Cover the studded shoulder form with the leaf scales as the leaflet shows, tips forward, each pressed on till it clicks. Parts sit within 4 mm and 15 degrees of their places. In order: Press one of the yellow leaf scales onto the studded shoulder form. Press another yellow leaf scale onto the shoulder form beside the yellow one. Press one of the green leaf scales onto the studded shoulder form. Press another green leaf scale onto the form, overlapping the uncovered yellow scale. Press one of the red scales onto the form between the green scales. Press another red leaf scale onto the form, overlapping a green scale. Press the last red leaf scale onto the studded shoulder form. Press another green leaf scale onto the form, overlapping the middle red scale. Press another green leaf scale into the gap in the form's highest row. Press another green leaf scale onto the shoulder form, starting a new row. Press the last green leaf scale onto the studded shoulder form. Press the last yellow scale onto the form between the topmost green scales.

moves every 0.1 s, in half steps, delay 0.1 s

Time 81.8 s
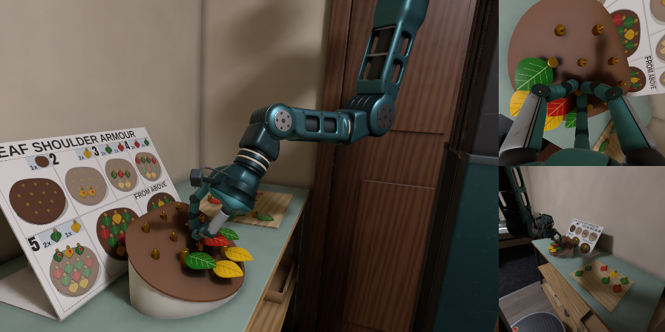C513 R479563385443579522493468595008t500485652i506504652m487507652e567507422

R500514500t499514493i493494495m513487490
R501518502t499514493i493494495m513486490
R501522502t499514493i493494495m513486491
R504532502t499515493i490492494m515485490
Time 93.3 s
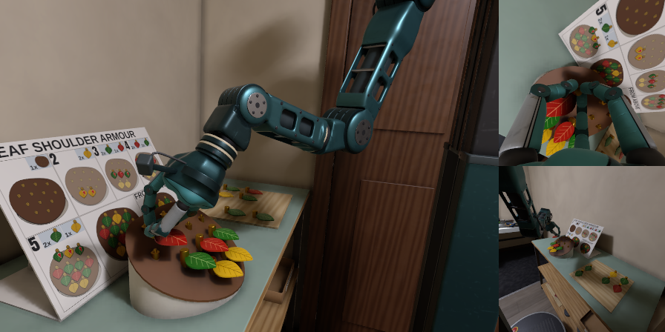C513 R463554367437574522492466594008t500484652i505503651m488507652e551515409

Ri491495494m512489492
R500500500500500500500m512489492
Rm512489492
Ri491495495m512489492
Rm512489492
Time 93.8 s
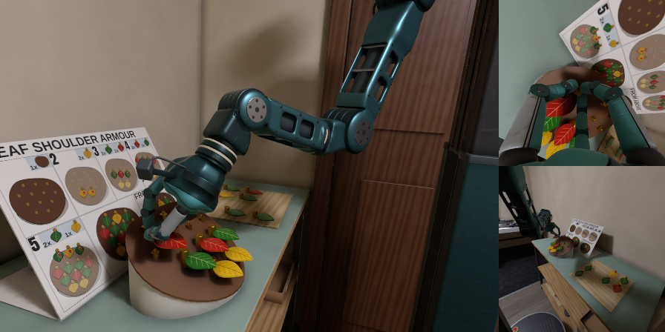C513 R463555367436574522492466594008t500484652i505503651m488507652e551515409

Rm512489492
Rm512489492
R501502502m512489492
R501510502499500498500t499512494m512489491
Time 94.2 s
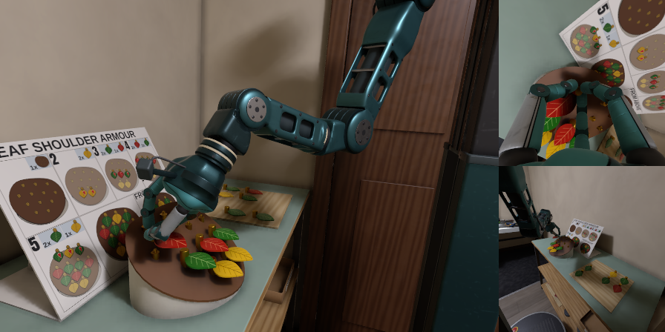C513 R463555367436574522492466594008t500484652i505503652m488507652e551515409

R499518503496500498500t499512494m512489491
R498522501i492495495m512489492
R500520500t499512494m512489492
R500514500t499512494m512489492
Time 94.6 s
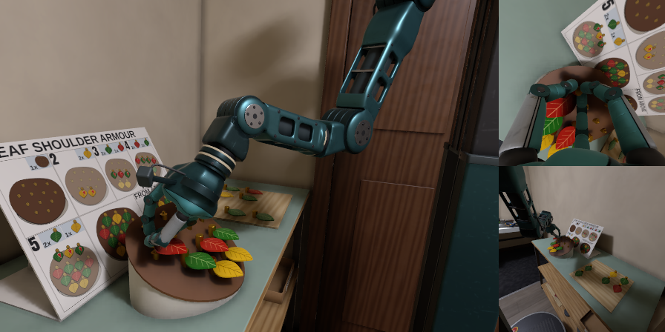C513 R462559368437575520492468594008t500484652i505503652m488507651e551515410

R502514499t499512494m512489492
R501520502t499512494m512489492
R503528501t499512494m512488492
R504536502t499512494i491494494m513488491
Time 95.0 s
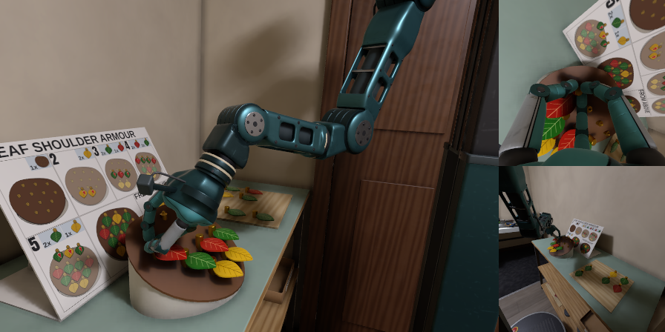C513 R462561368436574520492468594008t500484651i506503652m488507651e552515410

R505544504t499514493i488493492m515487490
R505544504i482490487m518490489
R502540503t500514493i481489487m519489489
R502526503
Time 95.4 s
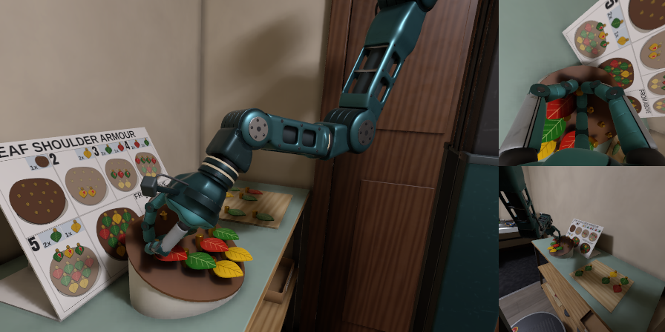C513 R463561368435573520493468595008t500484651i506504651m488507651e552515410

R501512502
R498502501
R501496502
R501494502
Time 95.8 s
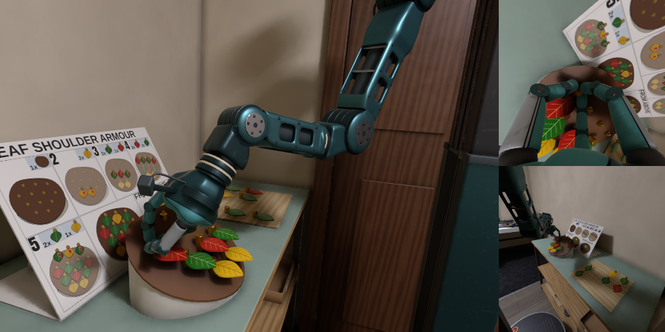C513 R463561368437575520492468594007t500484652i505503651m488507652e552515410

Rt500513494i486492491m516490490
Rt500512495i489493493m514492492
Rt500513494i487492491m516490490
Rt500511495i489494493m513492493
R500498500t500504498i496498498m505497498
R500500500t500499500i501500500m499500500
R500498500t500499500i501501500
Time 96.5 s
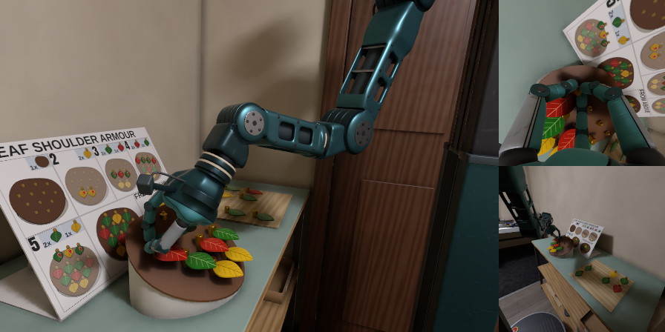C513 R463560368437575520492468594010t500482652i505503652m487508652e552515410

R500496500t500498500i502501500m499501500
R500490500t500498499i502501499m498501499
R501480504t500495499i507504500m495503499
R505468514t500489500i516509501m490506500
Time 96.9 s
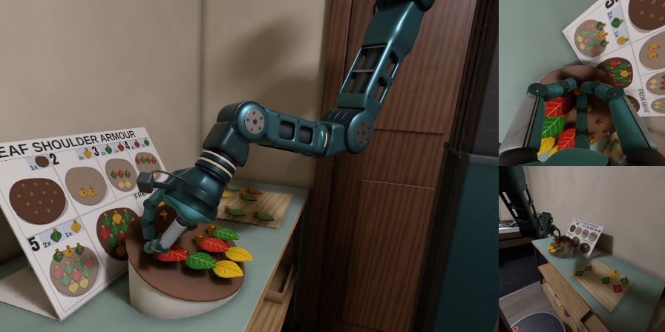C513 R462558368437575520492468594016t500479652i508505651m484509652e552515410

R508464529t500490501i517510502
R513468554t500494501m493504501
R519478580501500497500t500499500
R523488596
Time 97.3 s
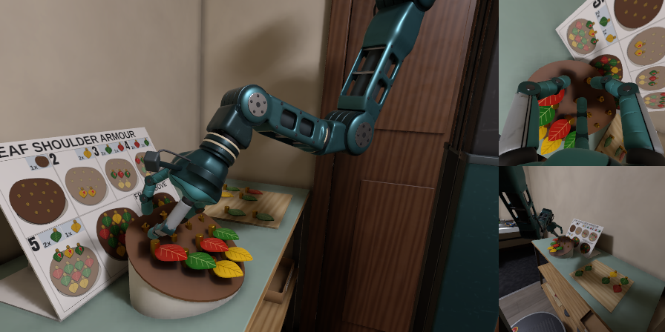C513 R464552375437575520492468594041t500470653i524514653m475514652e555518415

R526494604
R527500608500498500500
R527502608
R525506607
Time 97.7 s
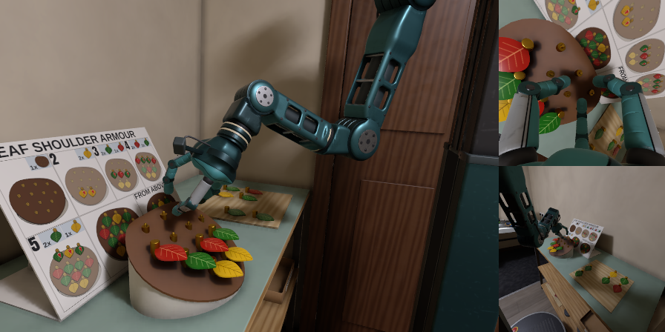C513 R470551400438576519490468594042t500470652i525515653m475515653e564522425

R525508607502500499500
R526510608501500497500
R526510608
R525510607
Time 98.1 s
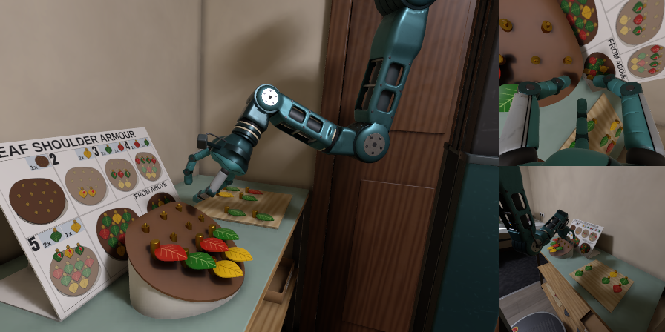C513 R476553422438577518489469594042t500470652i525515653m475515653e573523431

R525510607502500499500
R526512608
R525514607502500499500
R525514607501500497500
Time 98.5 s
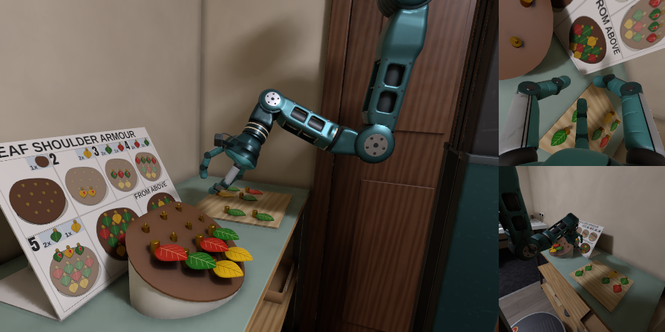C513 R481555444438577518488469594042t500470652i525515653m475515653e576524433

R526514608
R525514609
R525516607502500499500
R524516605
